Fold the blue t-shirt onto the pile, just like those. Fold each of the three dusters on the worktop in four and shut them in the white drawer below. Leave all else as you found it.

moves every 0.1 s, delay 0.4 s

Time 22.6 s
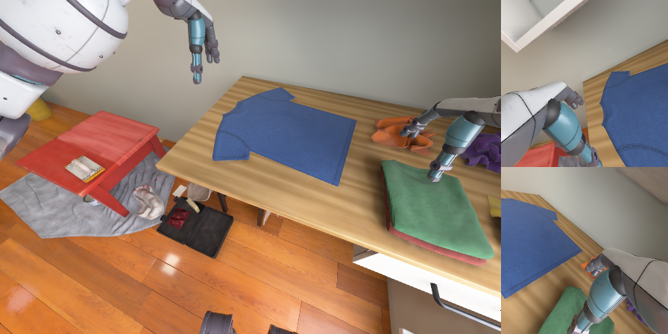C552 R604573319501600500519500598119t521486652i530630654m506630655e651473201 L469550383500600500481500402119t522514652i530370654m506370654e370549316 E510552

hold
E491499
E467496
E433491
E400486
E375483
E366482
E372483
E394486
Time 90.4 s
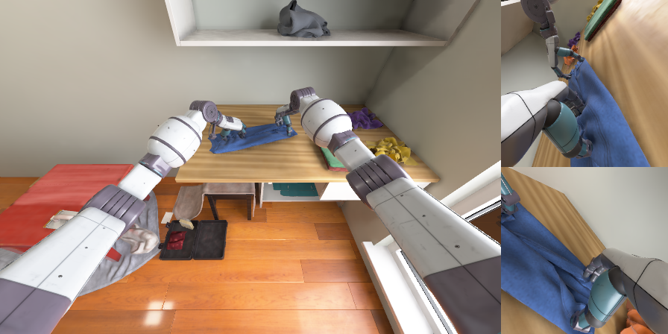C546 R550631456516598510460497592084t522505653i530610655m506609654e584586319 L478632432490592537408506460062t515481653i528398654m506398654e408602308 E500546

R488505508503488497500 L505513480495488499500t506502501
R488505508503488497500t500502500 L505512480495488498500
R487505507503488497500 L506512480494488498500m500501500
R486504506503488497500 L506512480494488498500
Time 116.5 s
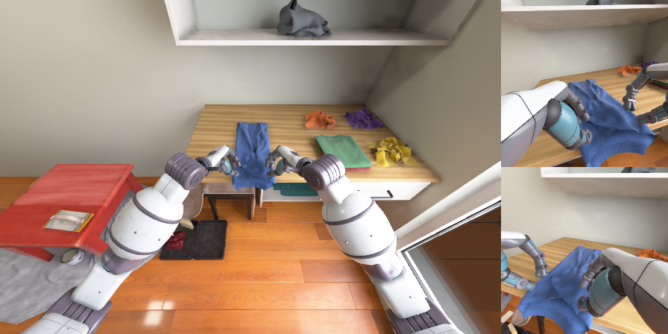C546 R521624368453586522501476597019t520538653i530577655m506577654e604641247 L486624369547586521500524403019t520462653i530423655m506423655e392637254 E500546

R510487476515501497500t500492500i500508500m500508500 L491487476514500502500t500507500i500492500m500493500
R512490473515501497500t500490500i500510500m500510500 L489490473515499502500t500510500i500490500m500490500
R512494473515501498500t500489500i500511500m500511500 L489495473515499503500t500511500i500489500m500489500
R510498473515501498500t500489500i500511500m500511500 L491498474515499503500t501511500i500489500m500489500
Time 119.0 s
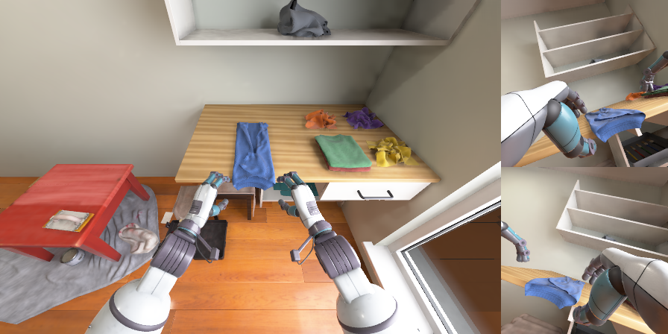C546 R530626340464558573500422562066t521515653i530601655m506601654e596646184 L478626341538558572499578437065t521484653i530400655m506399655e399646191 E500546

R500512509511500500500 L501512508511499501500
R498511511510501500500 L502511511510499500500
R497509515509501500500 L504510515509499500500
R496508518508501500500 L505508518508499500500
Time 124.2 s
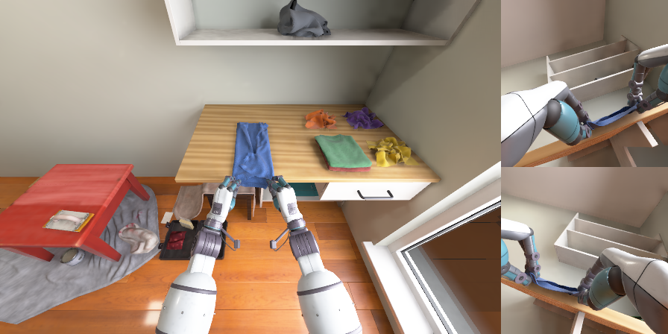C546 R522634358466526591500404528000t521546654i530564655m506563655e566655192 L487634358535526590500596472000t521456654i529437655m505438655e445656192 E500546

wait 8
R500494499499500500500 L499495499499500500500
R500487497497500500500 L499488497498500500500
R500481495496500500500 L499482495496500500500
R500480494496501500500 L500479495496500500500
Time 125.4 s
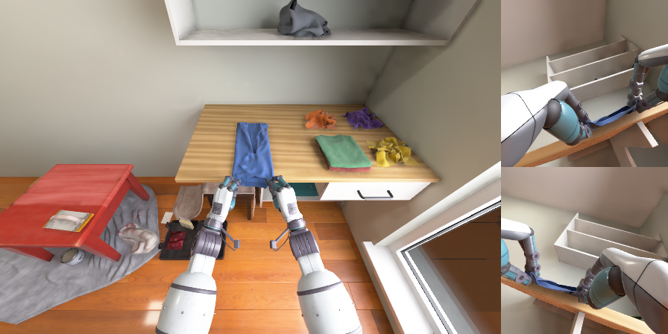C546 R522634358466526591500404528000t521547654i532563655m507562654e566655192 L487634358535526590500596472000t521456654i529437655m505438655e445656193 E500546

R500477494495501500500 L499477496495500500500
R500475496494500500500 L500475496494500500500
R500473497493500500500 L500473496493500500500
R500473497492500500500 L500472497492500500500
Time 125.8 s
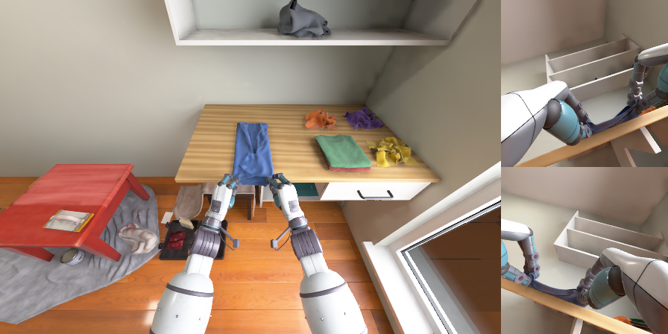C546 R522629356466530589500405532000t521547654i532563655m507562654e569655191 L487629356535530589500595468000t521456654i529437655m505439655e440656192 E500546

R500473497491500500500 L500473497492500500500e459495523
R500474497492500500500e525497518 L500473498492500500500e461494526
R500475498493500500500e523497520 L500475498492500500500
R501477498493500500500e519497520 L500477498493501500500
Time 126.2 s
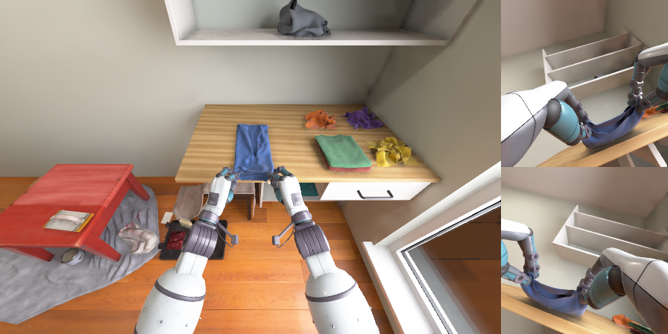C546 R522619354467538586501409540000t521547654i532563655m507562654e574654193 L487619354535538586499592460000t521456654i529437655m505440654e428655195 E500546

R500479499494500500500e514498520 L500480499494500500500
R500483499495500500500e511498518 L500483500495500500500
R500490500497499500500e506499511 L501490500
Re502499504 L500496500
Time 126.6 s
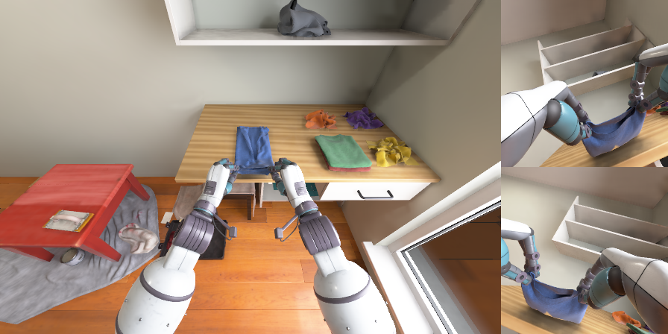C546 R522609353467547582501414550000t521547654i532563655m507562654e584653199 L487609353535548581500586449000t521456654i529437655m505440654e413653206 E500546

hold
hold
hold
B493500500
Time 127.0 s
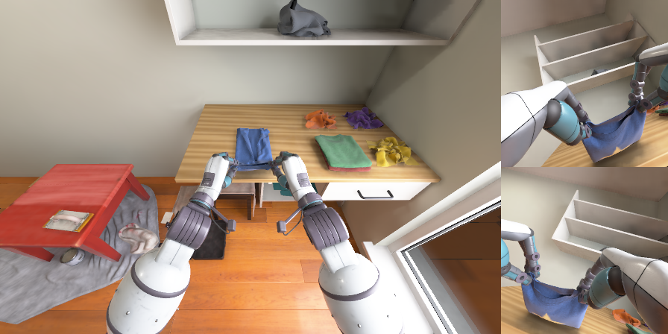C546 R522604352466552578501417556000t521547654i532563655m507562654e588652206 L487604353535552578499583444000t521456654i529437655m505440654e407652214 E500546

B479500500
L500499497500500500500 B463500500
B451500500
B446500499
B450500499
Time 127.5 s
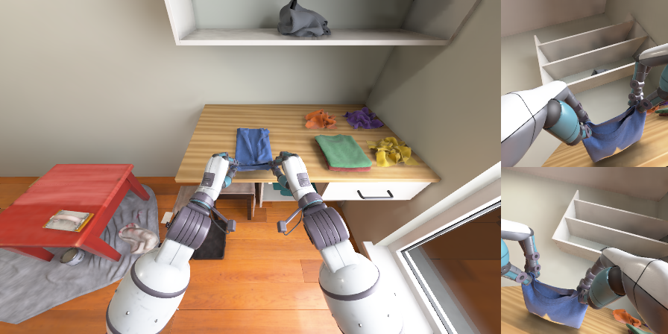C546 R522604352466552578501417556000t521547654i532563655m507562654e588652205 L487604353535552578499583444000t521456654i529437655m505440654e407651213 E500546

B460500500
B476500500
L500502504
hold
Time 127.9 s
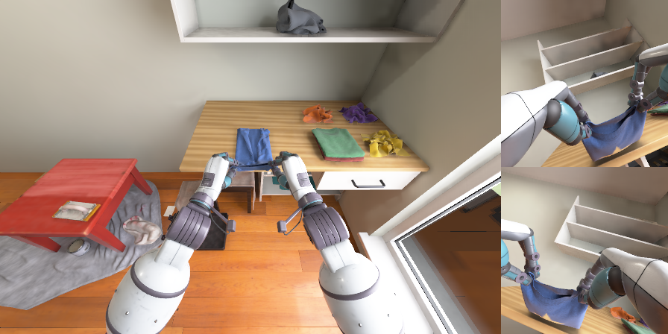C546 R522603353466552578501417555000t521547654i532563655m507562654e588652207 L487604353535552578499583444000t521456654i529437655m505440654e407652215 E500546

hold
hold
hold
hold
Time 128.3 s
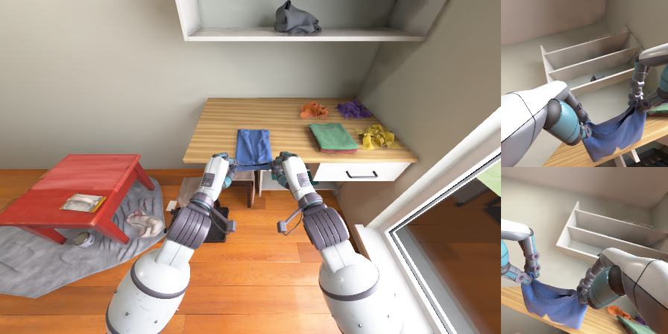C546 R522603353466552579501417555000t521547654i532563655m507562654e588653208 L487604353535552578499583445000t521456654i529437655m505440654e407652215 E500546

hold
hold
hold
hold
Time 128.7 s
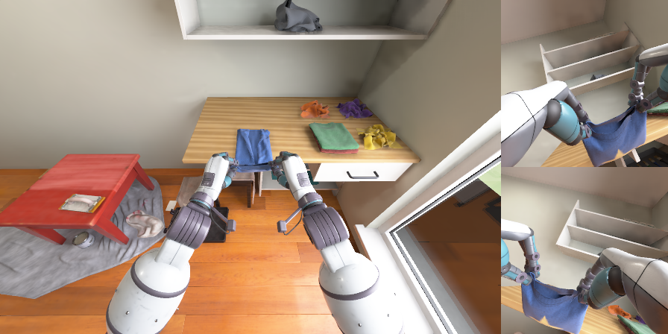C546 R522604353466552578501417556000t521547654i532563655m507562654e588652206 L487604353535552578499583444000t521456654i529437655m505440654e407651214 E500546

R500494501497500500500 L500493501498500500500
R500488503495500500500 L500487503495500500500
R500483505493500500500 L500482505492500500500
R500482505491500500500 L500482505491500500500
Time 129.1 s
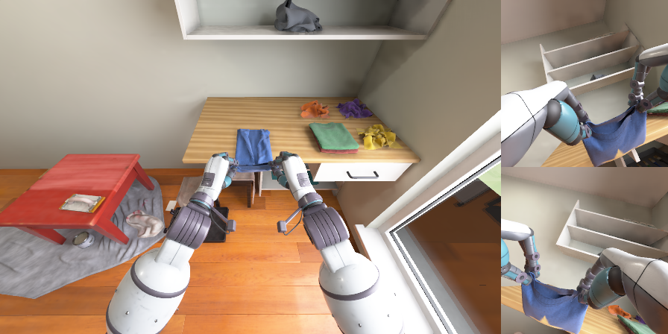C546 R522604352466552578501417556000t521547654i532563655m507562654e588652206 L487604353535552578499583444000t521456654i529437655m505440654e407651214 E500546

R499480506490500500500 L500479505491500500500
R500479506490500500500 L500478506490500500500
R500478507490500500500 L500478507489500499500i500522490e495489548
R500479508489499500500 L501478508489500499500e497487549
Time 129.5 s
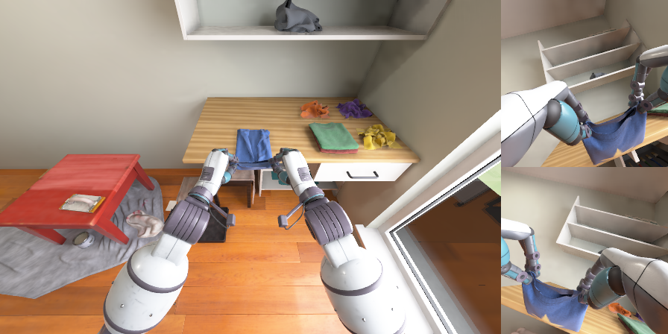C546 R522600353466557575501420560000t521547654i532563655m507562654e590652213 L487600354535557574499579439000t521456654i529437655m505440654e405650222 E500546

R499479509488499500500 L500478508489501500500e501486549
R500479509488500499500 L501479508488501500500e505485548
R500480509489500499500 L500481508489500500500e506484547
R500482509490500500500 L500481509489500500500e507484544
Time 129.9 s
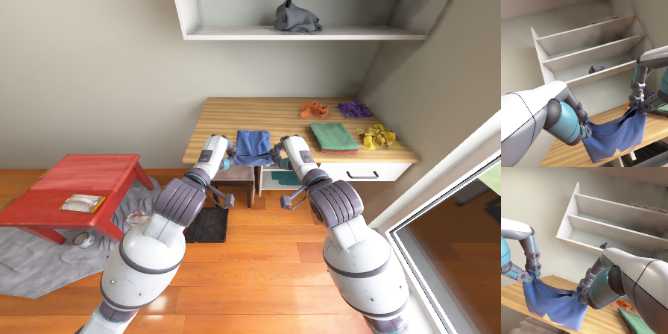C546 R522592356466567567501430571000t521547654i532563655m507562654e592650230 L487592356535567566500570429000t521456654i529437655m505440654e403647239 E500546

R500484509490500500500 L500483509490500500500
R500485509491500500500 L500484509491500500500
R500488508492500500500 L500489508492501501500
R500490506493500500500 L500490506493501501500
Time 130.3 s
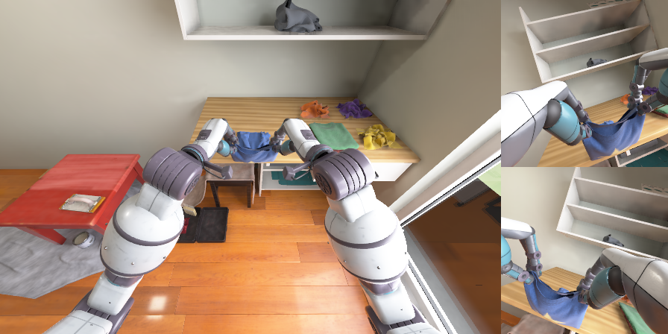C546 R522584359466576555501442581000t521547654i532563655m507562654e592644251 L487584359535576555500558419000t521456654i529437655m505440654e404641258 E500546

R500493503 L500493503496500500500
R500497501
hold
hold
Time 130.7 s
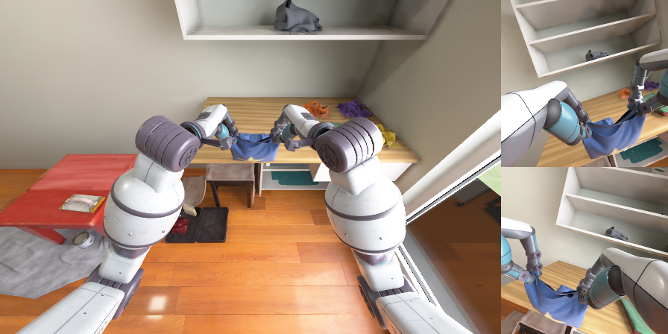C546 R522579362466583545501453588000t521547654i532563655m507562654e590639266 L487579362535583544499547412000t521456654i529437655m505440654e408635272 E500546

hold
hold
hold
hold
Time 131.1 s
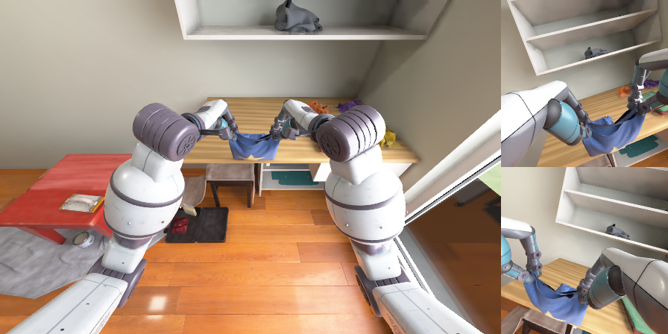C546 R522577363466584542501456590000t521547654i532563655m507562654e590637270 L487577363535584541499544410000t521456654i529437655m505440654e409633276 E500546

L500500500
R500499500499500500500 L500499500
R500493501498500500500 L500493501498500500500
R500485501496499500500 L500485501496500500500
R500481502494499499500 L500481502494500500500
R501482504493500499500 L500482503493500500500
R500488506493500500500 L500488506493500500500
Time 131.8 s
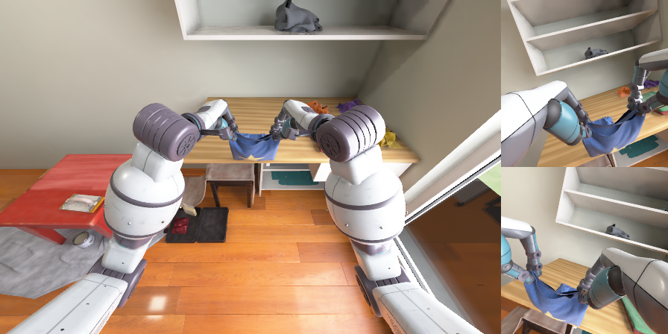C546 R522577363466584542501456590000t521547654i532563655m507562654e590636270 L487577363535584541499544410000t521456654i529437655m505440654e409633276 E500546

R500494507493500500500 L500494508493501500500
R500499513493500500500 L500499513492501500500
R499501519493500500500 L500501520492500500500
R500504527492500500500 L500504527492500500500
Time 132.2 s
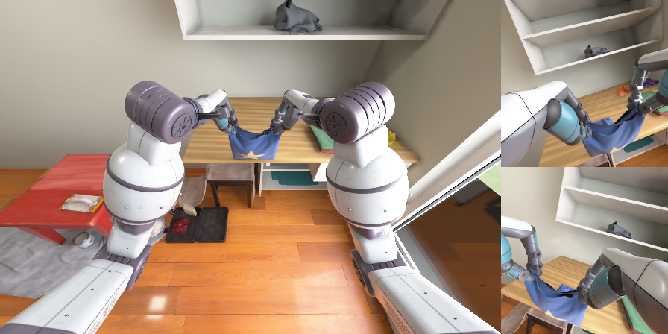C546 R522571363466587535500463593000t521547654i532563655m507562654e588630280 L487570363535587535500538407000t521456654i529437655m505440654e412628285 E500546

R500505532492500500500 L500505531493500500500
R500506534492500500500 L500505534493500500500
R499506534492500499500 L500506534492500500500
R499507532493500499500 L500507532492500500500
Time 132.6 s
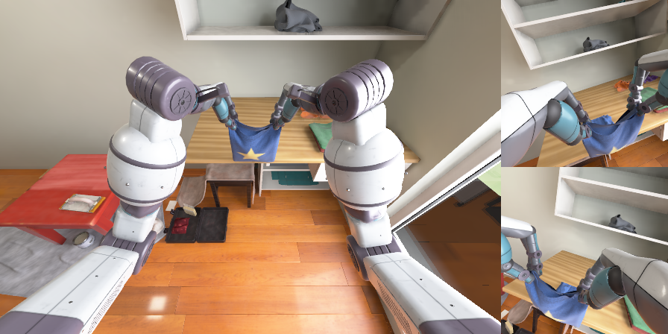C546 R522570368466590526501472596000t521547654i532563655m507562654e586626287 L487569369535590525499527404000t521456654i529437655m505440654e415623293 E500546

R500509530493500500500 L500509529493500500500
R500512528493500500500 L500511527493500500500
R500513527493501500500 L500514526493499500500
R500517526493501500500 L500517526493499500500
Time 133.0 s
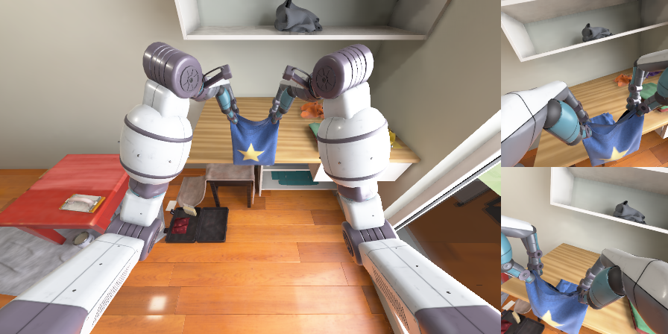C546 R522572381466593515500484599000t521547654i532563655m507562654e583619295 L487572382535593514499516401000t521456654i529438655m505440654e418617299 E500546

R500519526493500500500 L501519526493500500500
R500520525493500500500 L501519525493500500500
R500520524494501500500 L500520524494500500500
R500520523494501500500 L500520523494500500500e496489508
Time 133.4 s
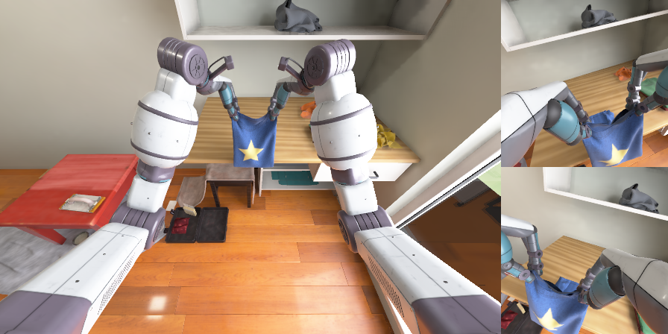C546 R522577393466594504500496600000t521547654i532562655m507562654e580614301 L487576393534594504499504400000t521456654i529438655m505440654e422613304 E500546

R499520522494500500500 L500519522494500500500e489484509
R499519521494500500500e503488508 L499518521494499500500e493485508
R499518520495500500500e510484509 L500519519494499500500
R502519519495501500500e508487508 L501519518495500500500
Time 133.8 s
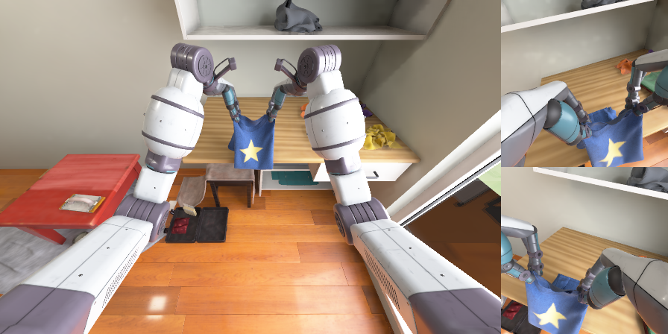C546 R523585403466594494500507600000t521547654i532562655m507562654e577611304 L487585403534594493499494400000t521456654i529438655m505440654e425609308 E500546

R501518517495501500500 L501519518495500500500
R500518516495500500500 L500518517496500500500
R499517515496500500500 L500517515496500500500e500490506
R500517514496500500500 L500516513496500500500e493487506
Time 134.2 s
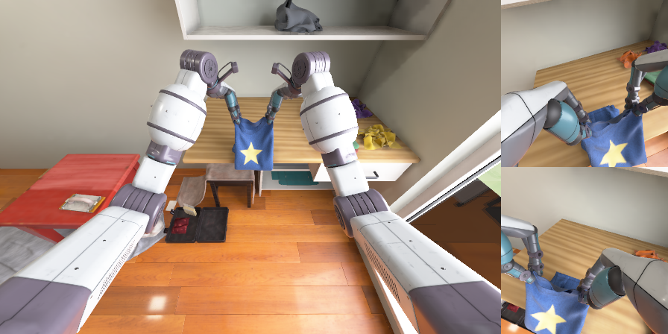C546 R522593412466593485500516599000t521547654i532562655m507562654e578606308 L487593412534593484499484401000t521456654i529438655m505440654e423603312 E500546

R500516513496500500500e500490506 L499515513496499500500e496487506
R500514512497500500500e506487506 L500515511497499500500
R501513510497501500500e505490505 L501513510497500500500
R501509506e502496502 L501508506
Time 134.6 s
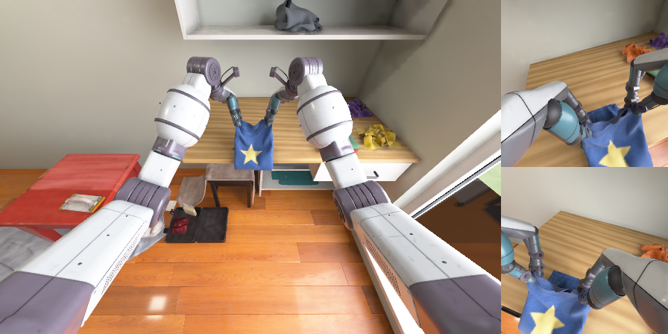C546 R523600418466591478500524597000t521547654i532562655m507562654e576602311 L487600418534591477499476403000t521456654i529438655m505440654e426600314 E500546

R500503502
hold
hold
hold
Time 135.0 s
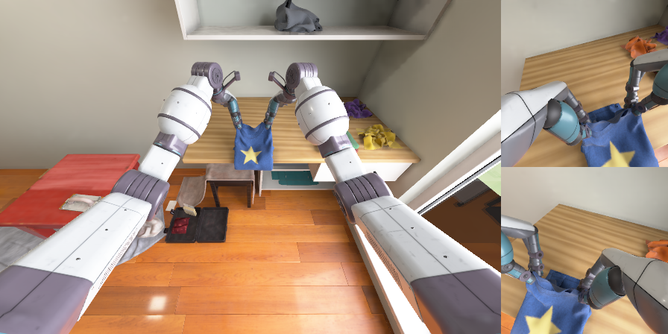C546 R523606423466590472500529596000t521547654i532562655m507562654e576597314 L487606423534590472499471404000t521456654i529438655m505440654e426596317 E500546

hold
hold
hold
hold
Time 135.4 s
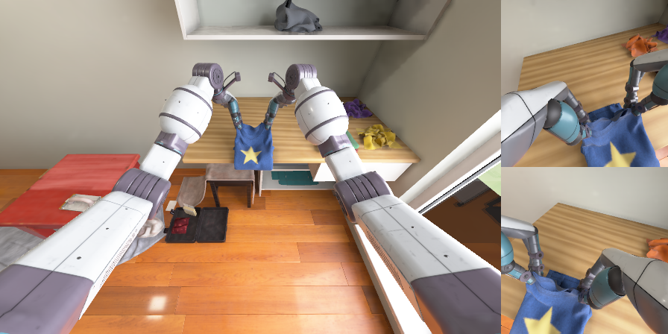C546 R523607423466590472501530596000t521547654i532562655m507562654e577597314 L487607424534590472499471404000t521456654i529438654m505440654e427595317 E500546

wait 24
R500504504499500500500 L499505503499500500500
R501509507497500500500 L499510507497500500500
R501514511496500500500 L499514510496500500500
R501516512496500500500 L499515512496500500500
R501517513496500499500 L500517512496500500500
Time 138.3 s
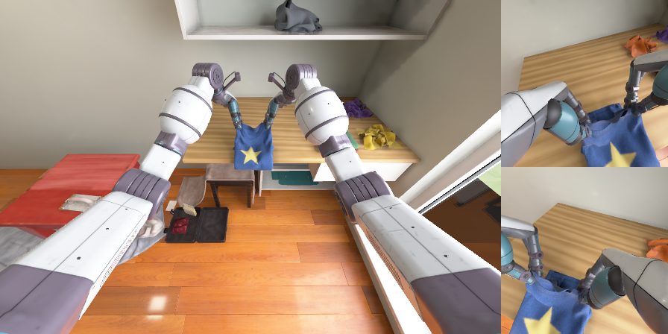C546 R523607424466590472501530596000t521547654i532562655m507562654e577597314 L487607424534590472499471404000t521456654i529438654m505440654e426595317 E500546

R501517513496500499500 L500518512496500500500
R500519512496500500500 L500518512496500500500
R500518512496500500500 L500518512496499500500
R500518512496500500500 L501518511496500500500
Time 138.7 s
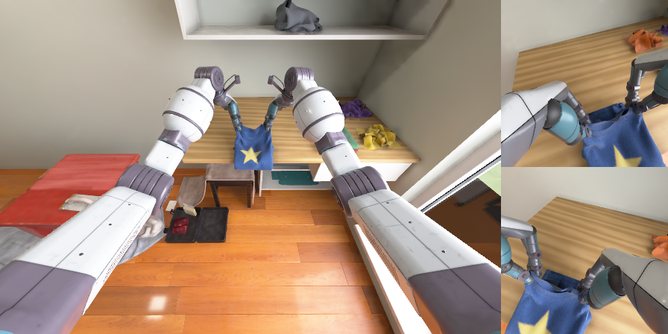C546 R523613428465588467500535594000t521547654i532562655m507562654e574594316 L487613428534588467499465406000t521456654i529438654m505440654e429593319 E500546

R500516511497500499500 L500517511496500500500
R499515509497500499500 L501515509497500500500
R500512507 L500512507498499501500
R500507504499501500500 L500507504
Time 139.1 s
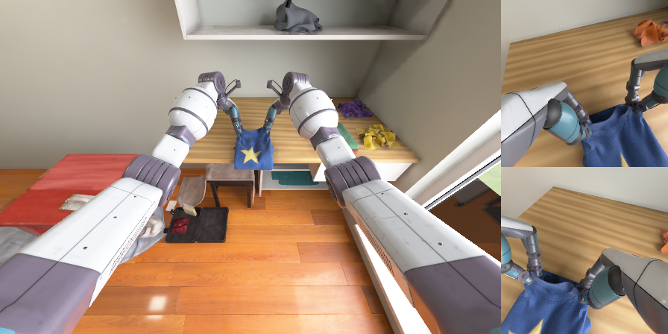C546 R524620433466585461500542591000t521547654i532562655m507562654e569588320 L487620433534585461499459409000t521456654i529438654m505440654e435587322 E500546

hold
hold
hold
Rt504533486 L500501500
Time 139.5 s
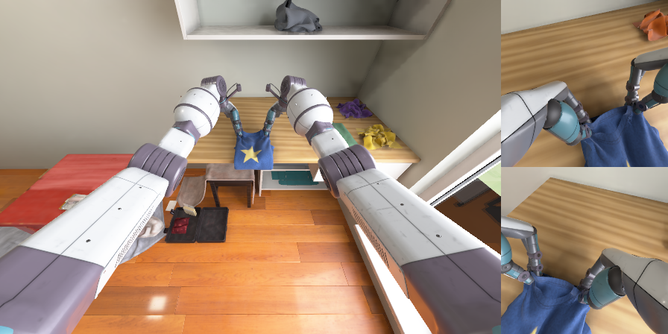C546 R523626436466584457500546589000t521547654i532562655m507562654e563581324 L486626436534583457499454411000t521456654i529439654m505440654e440581326 E500546

Rt503525490i497486494m499496497 Lt503475491i499514494m501504497
Rt502506496i498504500m499508500 Lt502492496i500497499m500490499
Rt501490499i499516500m500513500 Lt501507499i501489499m500484500
R500500500t501485500i499518499m500514500 Lt501512500i501482501m500480501
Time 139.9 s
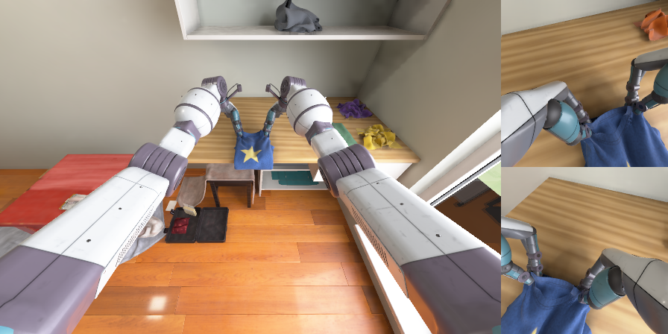C546 R523626436466584457501546589000t521547654i532562655m507562654e563581324 L487626437534584457500455411000t521456654i529438654m505440654e441581326 E500546

Rt501484501i499516499m500514501 Lt501514501i501480500
Rt500493500i500507499m500508501 Lt500506500i500489500
Ri500501500 Lt500501500i500497500
Li500501500
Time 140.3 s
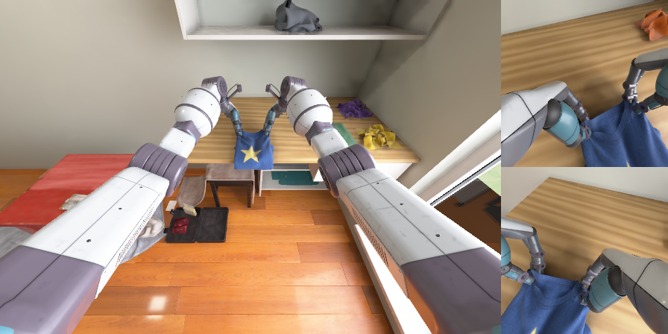C546 R524626436466584458501545589008t521544652i530572655m506572653e563581324 L487626437534584457500455411008t521458652i530431654m505428654e441581326 E500546

hold
Li500501500
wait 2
R500500503502500500500 L500500503501500500500
R500500507503500500500 L499500506503500499500
R500500509504500500500 L500499509504500499500
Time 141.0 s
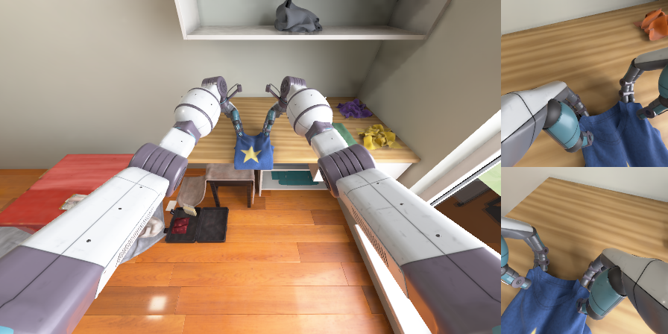C546 R523626436466584458501545589028t521533653i530582654m506582654e563581324 L487626437534584457500455411029t522467653i530418655m505417655e441581326 E500546

R500499510504500500500 L499500509504500500500
R500500509505500500500 L500499510505501500500
R501499510506500500500 L499500511506500500500
R501499510506500500500 L499499511506500500500
R501498512506500500500 L499499511506500500500
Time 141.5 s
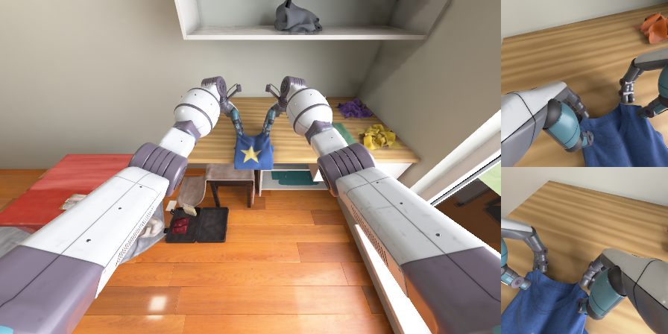C546 R523626439466585461501542591028t521533653i530582654m506582654e562580324 L486626439535585460499458409029t522467653i530418655m505417655e441580326 E500546

R500498512507500500500 L499497512507500500500
R501497512508500500500 L498496512508499500500
R502494512509500500500 L497494513509499500500
R503490512510500500500 L497492512510500500500
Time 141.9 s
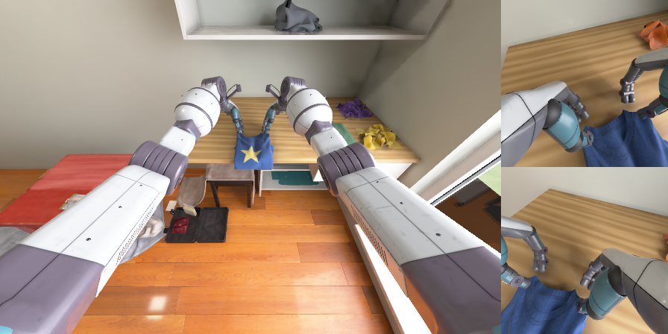C546 R524626443466588467501536593028t521533653i530582654m506582654e562580324 L486626443534588466499464407029t522467653i530418655m505417655e441579326 E500546

R504487506510501501500 L496486506510500500500
R506483499510501501500 L494483499510500500500
R507477490510500500500 L492477491510500499500
R507472484509500500500 L492473485509500499500e471524485
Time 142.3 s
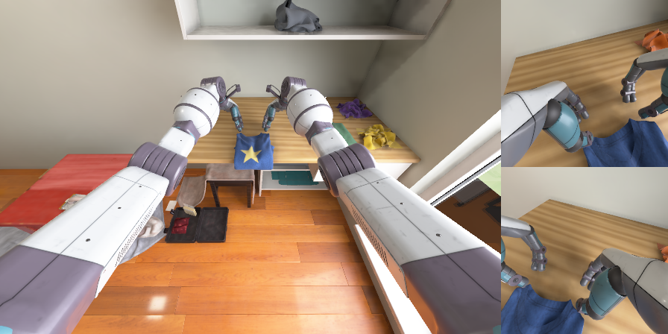C546 R524624449466591476500525597028t521533653i530582654m506582654e563581324 L486624449534591476499474403029t522467653i530418655m505417655e440580326 E500546

R508474480508500501500 L491473481508500500500
R508478479508500501500e526522482 L491477479508500500500
R509485477509499500500 L491485477509500499500
R508490475510499501500 L492491476510500499500
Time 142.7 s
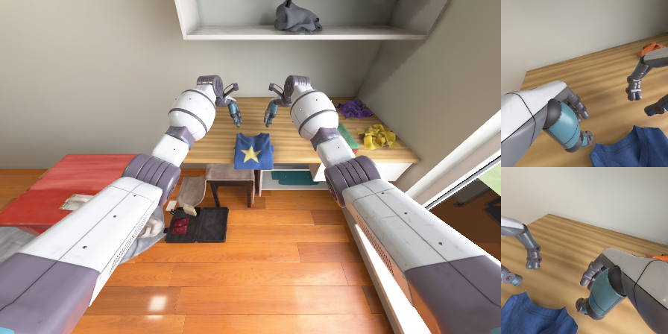C546 R527617449466594490501511599029t521533653i530582654m506582654e570589319 L484617450534593489499489401029t522467653i530418655m505417655e433588322 E500546

R507495472511500501500 L492495473511500499500
R506495471511500501500 L492495471511500500500
R506496469510500500500 L493496469510500500500
R506497468509499500500 L493496469510500500500
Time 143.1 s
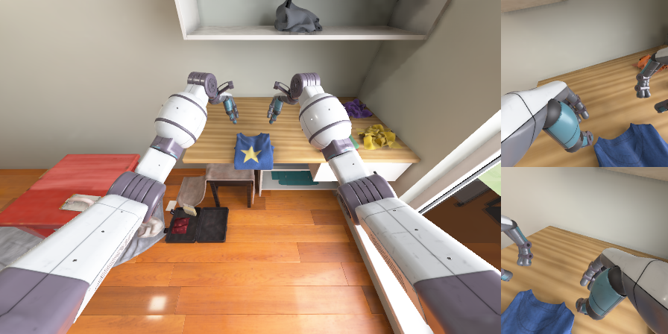C546 R530608441467594503501497600029t521533653i530582654m506582654e580600312 L480608442534594502499502400029t522467653i530418655m506417655e422598315 E500546

R507499469509499501500 L493499470509500500500
R506499470508500501500 L493500471508500499500
R505500472507500500500 L494500472507500500500
R503501475506500500500 L496500475506500500500
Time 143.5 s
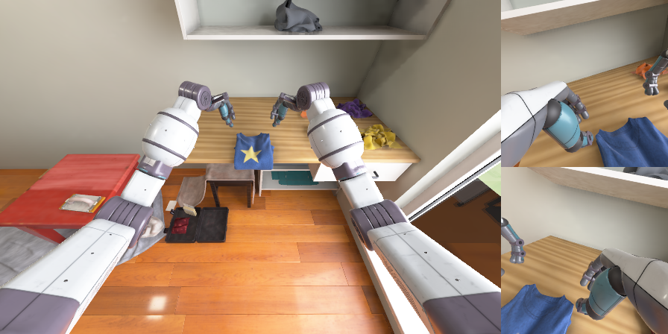C546 R532605430466592518501481598029t521533653i530582654m506582654e589612299 L477605430534592517499519402029t522467653i530418655m506417655e412611303 E500546

R503501485 L497501485
R501501494501499501500 L499501495
L500501501500501500500
hold
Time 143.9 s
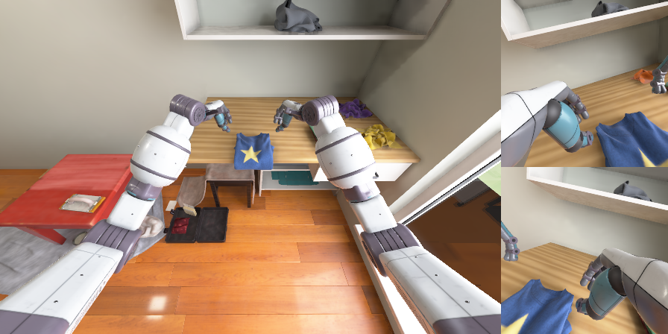C546 R534604418466589530501469595029t521533653i530582654m506582654e596622287 L475604418535589529500531405029t522467653i530418655m506417655e404620291 E500546

hold
R500501491503500500500t500498500i500502500m500503500 L500500491502500500500t500502500i500498500m500498500
R500503482505501500500t500494500i500506500m500506500 L500502482505500500500t500506500i500494500m500495500
R500505475507501500500t500491500i500509500m500509500 L501504475508500500500t500509500i500491500m500492500e490516473
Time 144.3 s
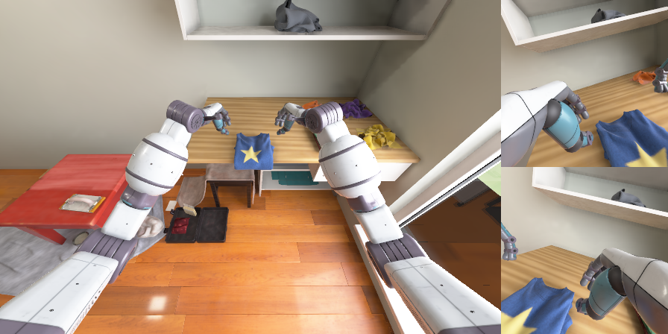C546 R535604414466588533500465594029t521533653i530582654m506582654e598624282 L474604415535588532499534406029t522467653i530418655m505417655e402622287 E500546

R500503474508500500500t500489500i500511500m500510500 L501505473509499500500t500510500i500490500m500490500e490517470
R499506473509500500500t500489500i500511500m500510500 L501507473509499500500t500511500i500489500m500489500e492518468
R499508472510500500500t500489500i500511500m500511500 L502509473509500500500t500511500i500489500m500489500e495519465
R499510471510500500500t500489500i500510500m500511500 L502509472510500500500t500511500i500489500m500489500
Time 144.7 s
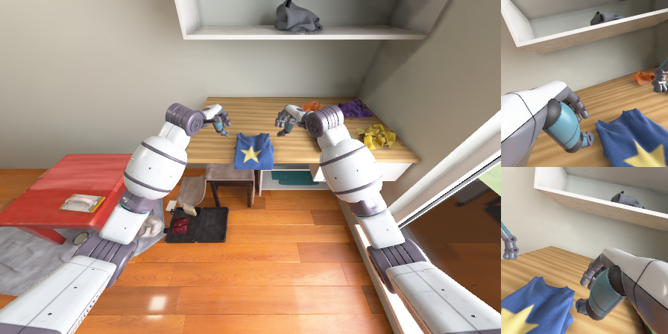C546 R535605411466587536501462593033t521531653i530585654m506585654e599627278 L474605411535587535499537407033t521469653i530415655m505415655e401625283 E500546

R498510471511500500500t500489500i500510500m500511500 L502510471511500500500t500511500i500490500m500489500
R497511471511500500500t500489500i500510500m500510500e502518458 L503511471511500500500t500511500i500490500m500489500
R497512472511500500500t500492500i500508500m500507500 L503513473511500500500t500508500i500492500
R498513474512500500500m500504500 L504514475512500500500t500505500
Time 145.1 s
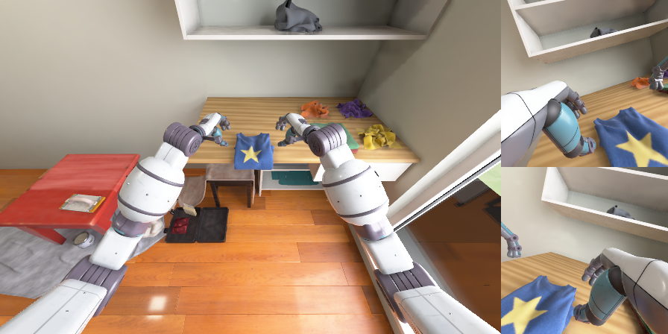C546 R534607400466582547501451587061t521518653i530599654m506599654e601634265 L475607401535582546500549413060t521482653i530401655m505401655e397632270 E500546

R497514476513500500500 L504515476512499500500
R496516477513500500500 L505515477513499500500
R496518477513500500500 L505518477513500500500
R495520478513500500500 L505520478513500500500
